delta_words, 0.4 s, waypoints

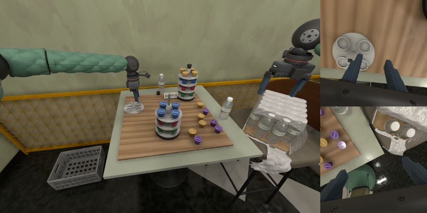R 478 265 459, 0 100 0, 99 0 -14, 110. L -147 430 684, 5 100 0, 5 -1 -100, 44. Base. Camera 566, 0 59 81, 100 0 0

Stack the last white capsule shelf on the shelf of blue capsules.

R right 0 L left 43 down 51 away 57 cw 13 tipleft 3 B500500500
